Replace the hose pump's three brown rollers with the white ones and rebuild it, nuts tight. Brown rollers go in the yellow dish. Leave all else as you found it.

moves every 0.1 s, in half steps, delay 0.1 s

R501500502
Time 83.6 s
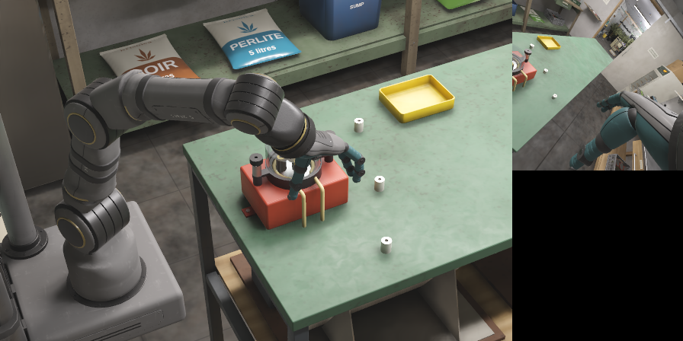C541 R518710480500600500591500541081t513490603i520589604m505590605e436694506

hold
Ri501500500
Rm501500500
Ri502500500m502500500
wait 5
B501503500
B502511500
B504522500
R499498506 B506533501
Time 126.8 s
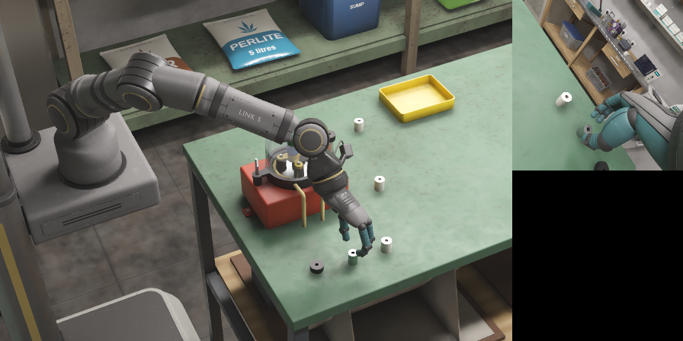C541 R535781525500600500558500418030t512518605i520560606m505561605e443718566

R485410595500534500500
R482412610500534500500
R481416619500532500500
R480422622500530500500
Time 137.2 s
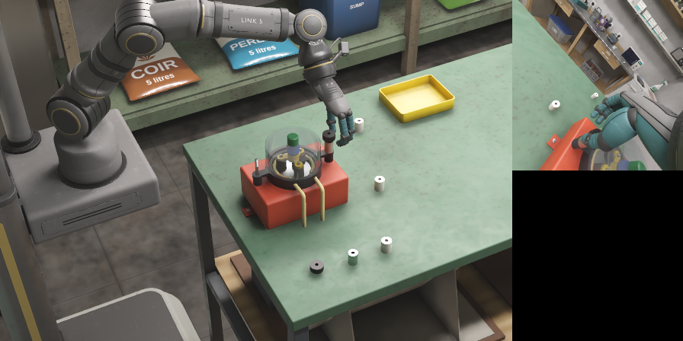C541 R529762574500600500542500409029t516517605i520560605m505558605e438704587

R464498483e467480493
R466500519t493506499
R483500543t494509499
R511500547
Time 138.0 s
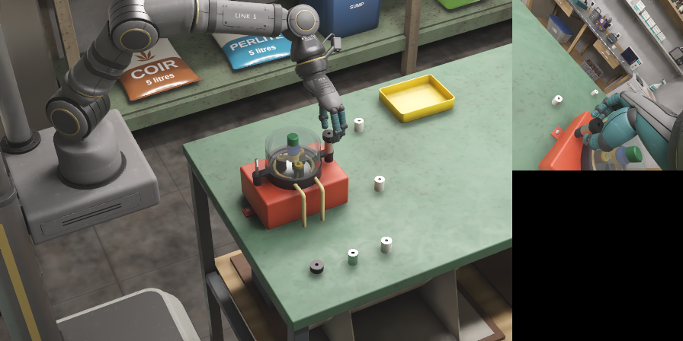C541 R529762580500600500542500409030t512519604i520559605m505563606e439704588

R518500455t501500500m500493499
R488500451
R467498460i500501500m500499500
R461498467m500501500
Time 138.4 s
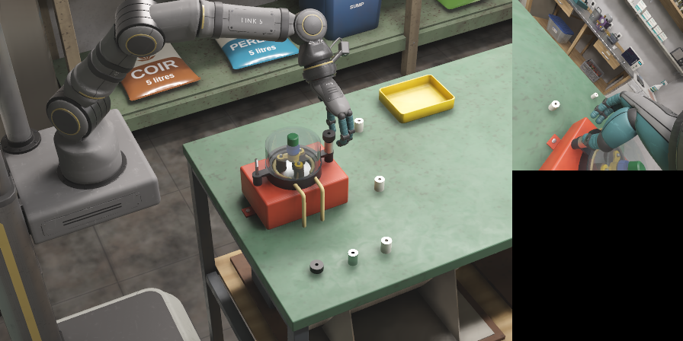C541 R529762574500600500542500409029t516517605i520559605m505558605e438704587

R462500484t496502500
R466500519t493505500
R483500543t494509499
R511500547e515508506
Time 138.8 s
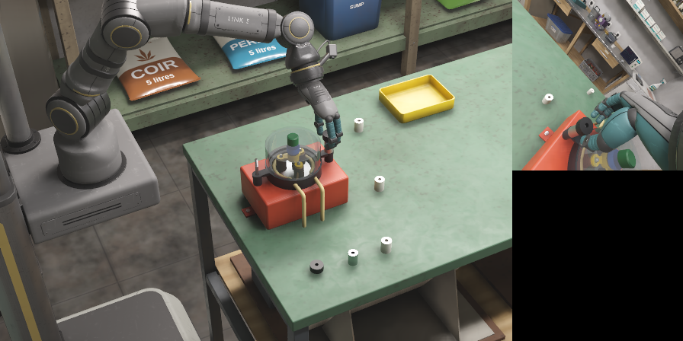C541 R524762576500600500542500409029t511519605i520561605m505560605e434701588

R532500538t500501500e533522500
R538500536t501499500i500496500
R538500519
R537500482m501494499
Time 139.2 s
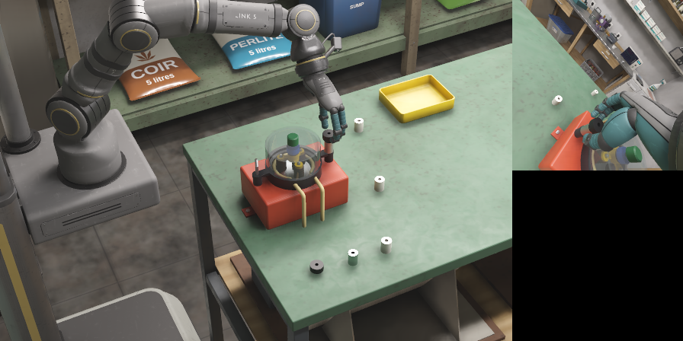C541 R529762580500600500542500409031t512519604i520559606m505565606e439704588

R518500455t501500500m501492499
R488500451i500501500m500497499
R467498460m499500500
R460498465m500501500
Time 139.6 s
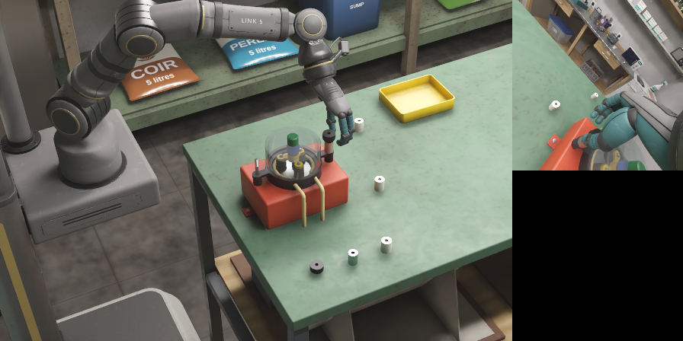C541 R529762574500600500542500409029t516517605i520560606m505558605e438704586

R470500480t496502500
R486500508t493505499m500501500
R500500526t493509499
R505500526t496509499
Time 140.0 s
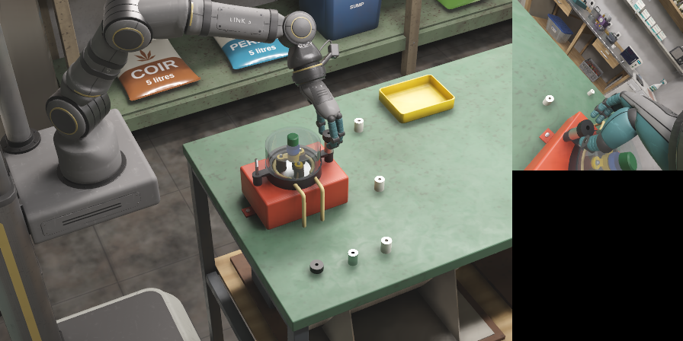C541 R526762574500600500542500409031t512516605i520560606m505560605e436702587

Rt498507499
R502500506t501501500
Rt502498500
hold
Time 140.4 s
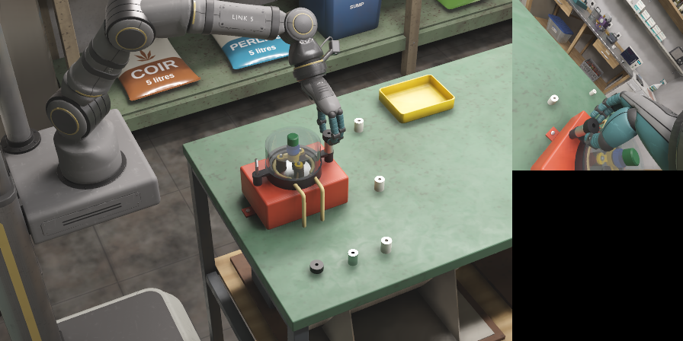C541 R526762576500600500542500409027t511520604i520560606m505560605e436702587

Rt502498500
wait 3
R492500503
R479500512
R484500515
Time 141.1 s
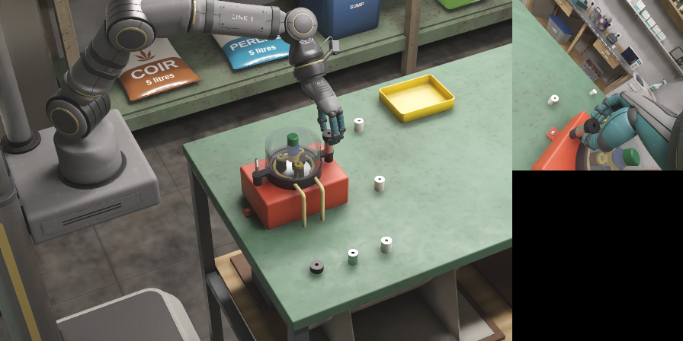C541 R526762576500600500542500409029t513519604i520560606m505560605e435702588

R506500518
R527500522i499496499
R537500532i499494499
R539500518i499494499m501497500
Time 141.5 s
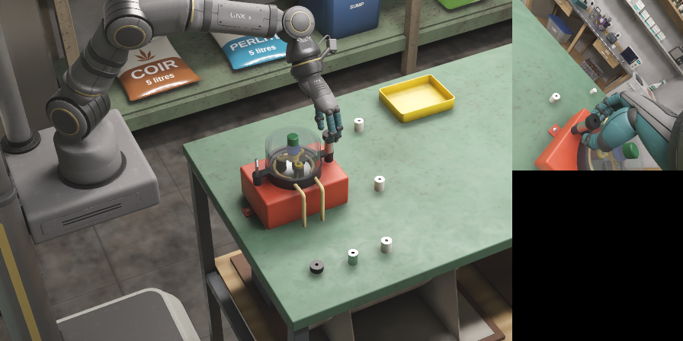C541 R526762578500600500542500409031t513519604i520562606m505564606e437703588

R537502482i500498500m501493499e530524487
R517500454i500501500m501492498e511512479
R488500451m500497499e482492481
R465500461m500501500e463476488
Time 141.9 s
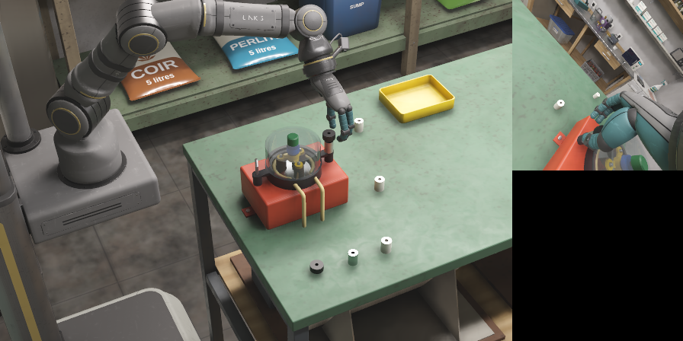C541 R531762576500600500542500409027t513519604i520559605m506558605e440705586

R460500468
R462500484t496502500
R466500519t493506499
R485500542t494509499
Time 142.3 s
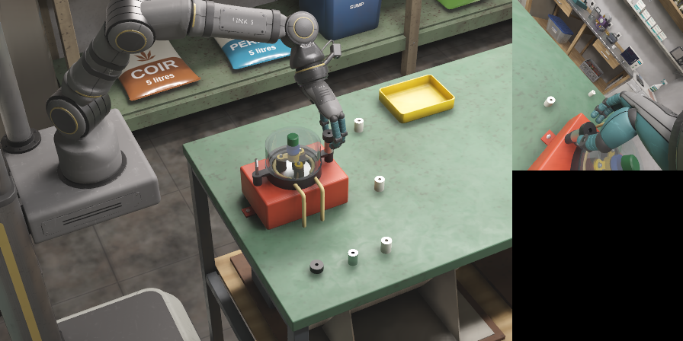C541 R525762572500600500542500409034t515513605i520560605m506560605e434701586

R512500549
R532500538t500501500
R538500536t501499500
R538500519i500496500
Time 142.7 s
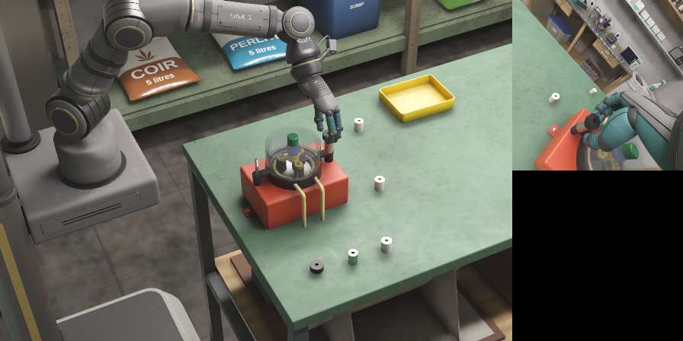C541 R526762578500600500541500409030t511520604i520561605m505563606e438703588

R537500482t501499500i500499500m500494499
R518500455m500493499
R488500451
R467500460m499500500
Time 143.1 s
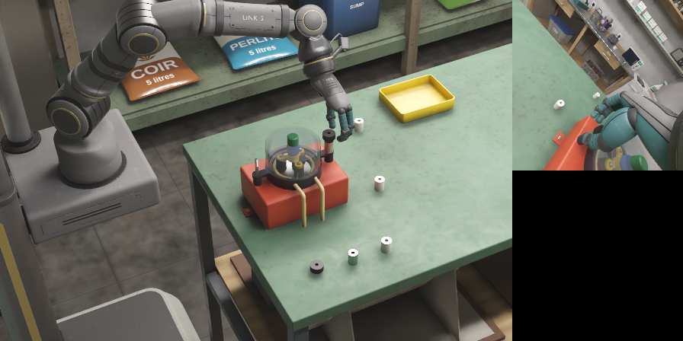C541 R531762576500600500542500409028t512519604i520559605m506559605e440705587

R460498465m500501500
R462500484m500501500
R466500519t494506500e472482504
R483500543t494509499
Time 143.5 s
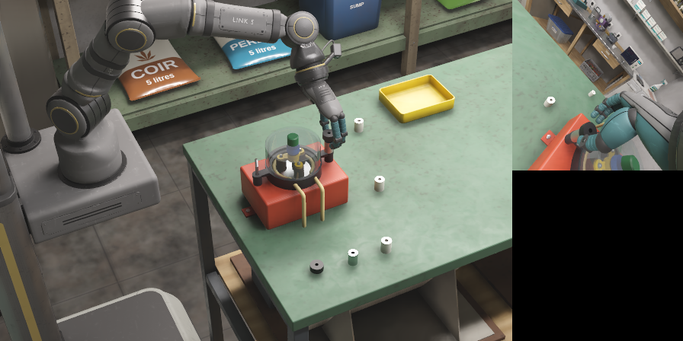C541 R525762572500600500542500409034t515513605i520560605m505559605e434701587

R511500547500500500500t498506499
R532500538t500501500
R538502536t501499500
R538500519i500496500
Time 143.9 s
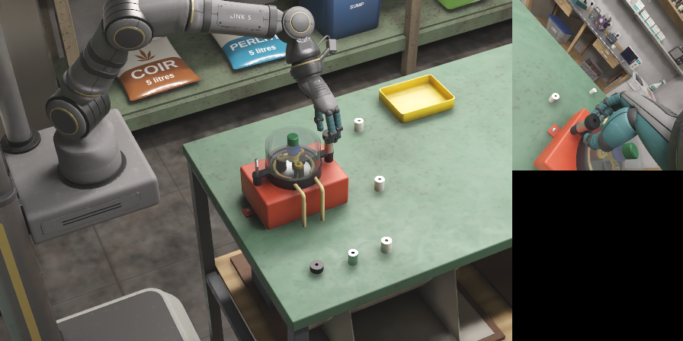C541 R527762579500600500541500409030t512520604i520561605m505565606e438703587

R537502482t501499500i500498500m500494499
R518500455i500499500m500493498
R488500451i500501500m500497499
R465498461i500501500m500500501
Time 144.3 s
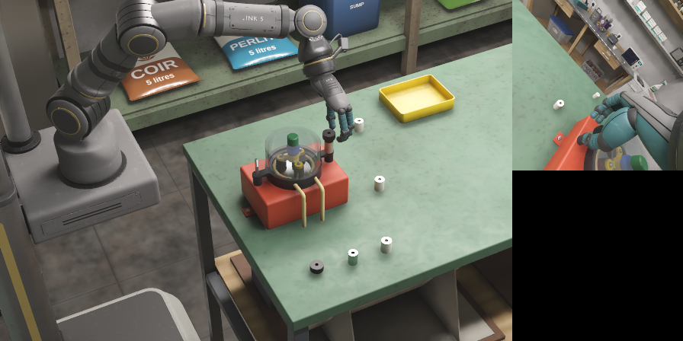C541 R531762576500600500542500409027t512519604i520559605m505559605e440705586

R460498465m500501501
R462500484
R466500519t494506500
R485500542t494509499
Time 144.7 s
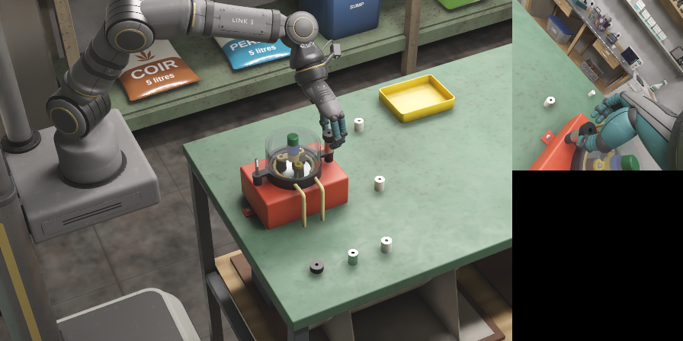C541 R525762572500600500542500409034t515513605i520560605m505559606e434701586

R512500549t498505500e516510505
R532500538t500501500
R538500536t501499500
R538500519t501499500i500496499
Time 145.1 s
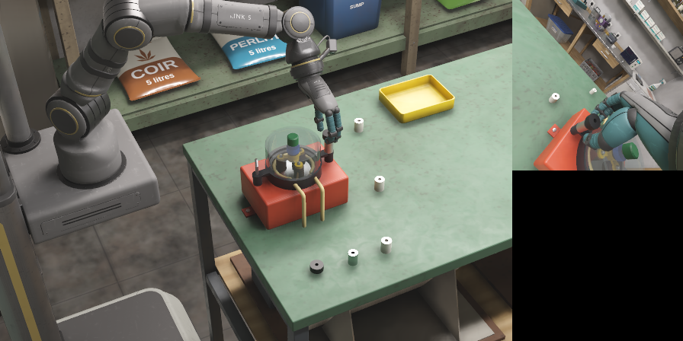C541 R527762579500600500541500409031t512520605i520561606m505564606e438703587

R537502482i500498500m500494499
R518500455m500493498
R488500451m500497499
R467500460m500500499
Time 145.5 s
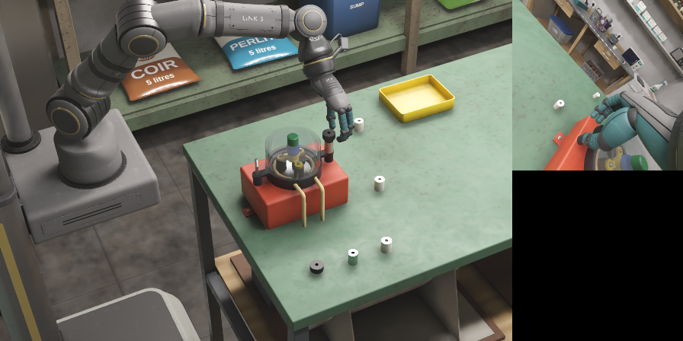C541 R531762576500600500542500409027t512519605i520559605m505559605e440705586

R460500468i500501500m500501500
R462500484
R466500519t494506499
R483500543t494509499
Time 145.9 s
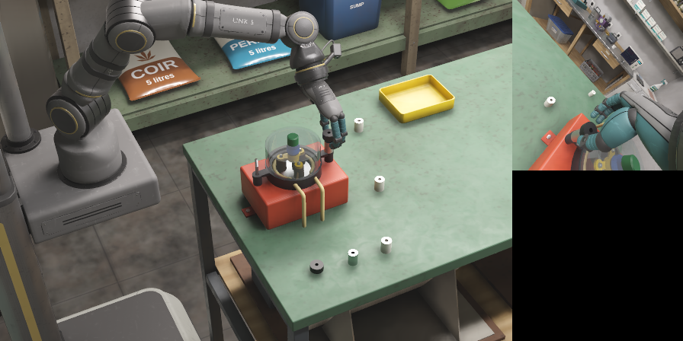C541 R525762572500600500542500409034t515513605i520560606m505559605e434701586

R511500547t498505499
R531500537t500501500
R538500536t501499500i500496499
R539500521t501499500
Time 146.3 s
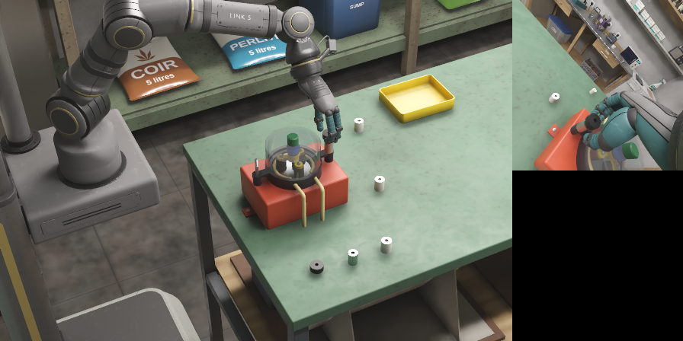C541 R526762578500600500541500409030t511520604i520562606m505563606e437703588

R538500483t501499500m501494499
R518500455m501492499e511514479
R489500450m500497499
R467500460m499500500
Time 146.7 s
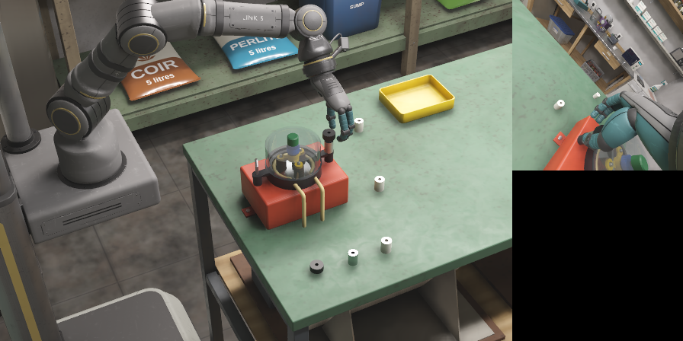C541 R531762576500600500542500409027t512519604i520559605m506558605e440705586

R459498466m500501500
R462500484
R466500519t493505499
R483500543t494509499
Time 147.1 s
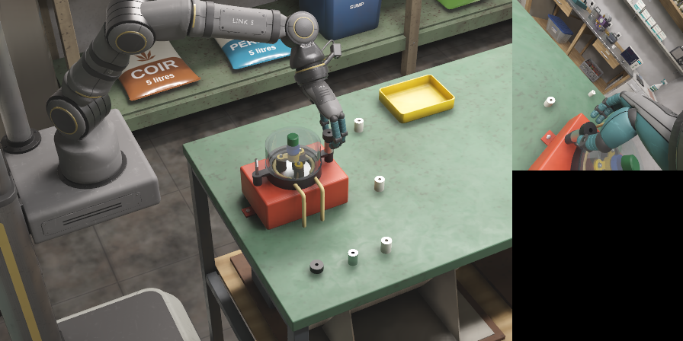C541 R525762572500600500542500409034t515513605i520559605m506559605e434702586

R511500547
R531500539t500501500
R538500536t501499500
R539500521m500498500
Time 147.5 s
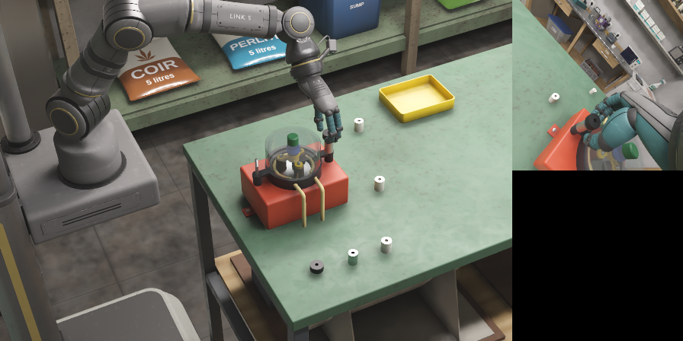C541 R526762578500600500541500409030t511520604i521561605m505563606e437703587

R537502482t501499500m500494499
R518500455m499493498
R488500451m500497499
R467498460m500500501
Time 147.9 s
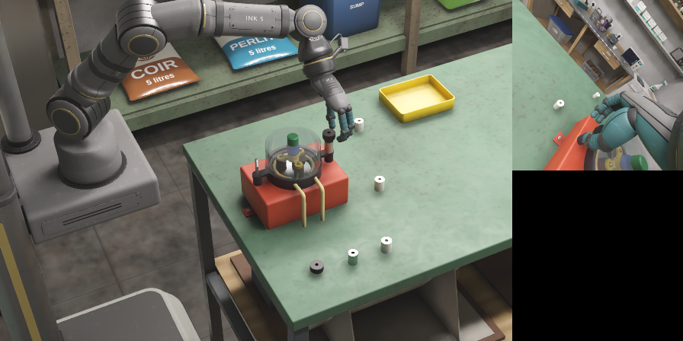C541 R531762576500600500542500409028t512519604i520559605m505559605e440705586

R460498465m500501500e462474487
R471502479t497502500m500501500
R487504510t494506500
R502506529t497510499
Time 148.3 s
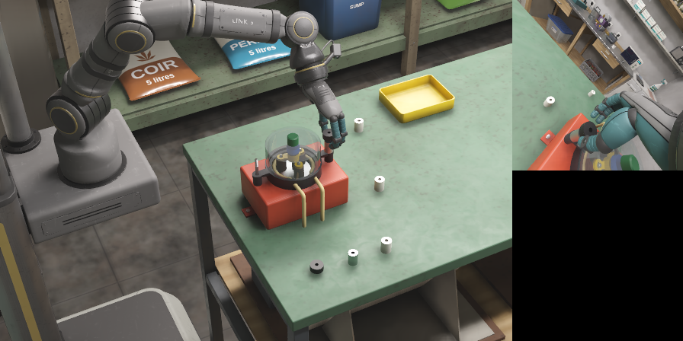C541 R525762572500600500542500409034t512513605i520559605m505560605e435702585

R506504531t500508499
R503502518t501506499
Rt501501500
Rt501498500
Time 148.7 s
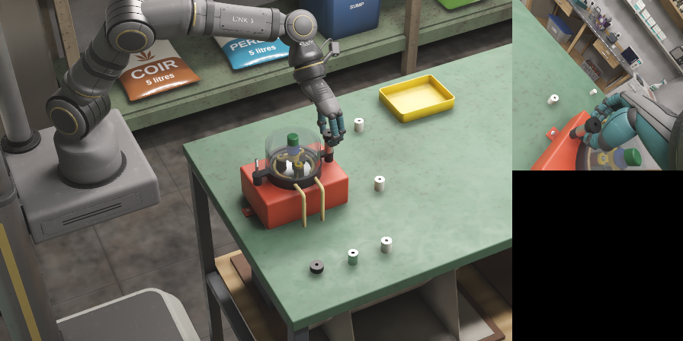C541 R526763576500600500542500409025t511522604i520559605m505560605e436702586

hold
Rt501503500i500496500m500496500
hold
Ri500496500m500495500
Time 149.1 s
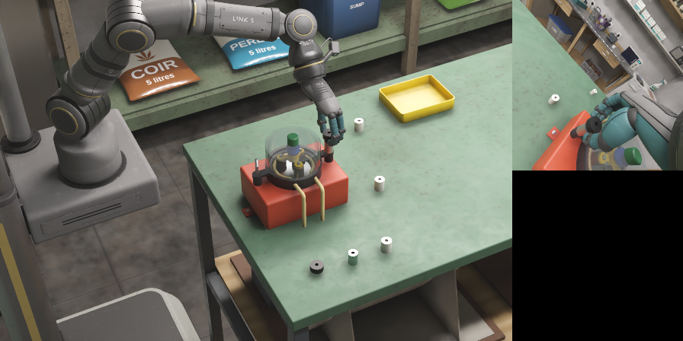C541 R526763576500600500542500409023t512522604i520557605m505558605e436702586

Rt500501500i500496500m500495500
Ri499500500m500499500
Rt501505499i499499500m500499499
Rt501507498i499498499m500498498
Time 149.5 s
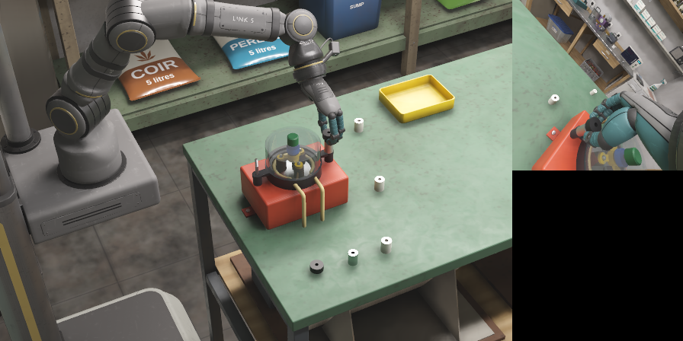C541 R526763576500600500542500409021t513523604i520556605m505556605e436702586

Rt501508498i500496499m500497498
Rt500506499m500496499
hold
hold
